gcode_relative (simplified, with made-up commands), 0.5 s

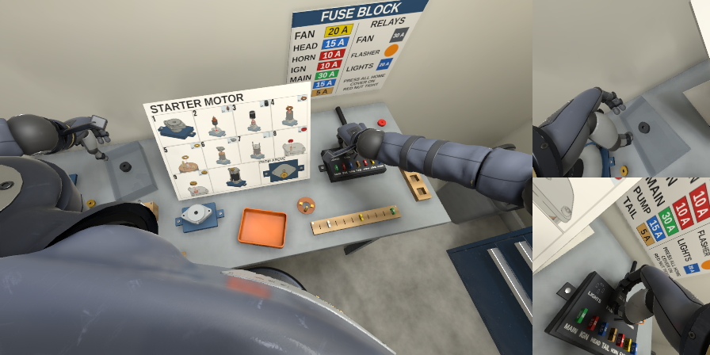R 614 -42 50, 18 -20 -96, 80 59 3, 19, tips 13 29 124, 22 63 125, 6 63 125, -10 43 56, -22 41 51. L 278 574 160, 0 0 -100, -75 -66 0, 44, tips 15 -17 124, 23 -77 125, 6 -76 125, -10 -40 66, -21 -39 60. Base. Head 23 63. Camera 107 26 708, 42 18 -89, 39 -92 0

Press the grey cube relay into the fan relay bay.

T1 G91 G1 X0.5 Y1.6 Z4.5 A0.0 B0.0 C0.0 S4.7
T2 G91 G1 X0.0 Y0.0 Z0.0 A0.0 B0.0 C0.0 S44.3
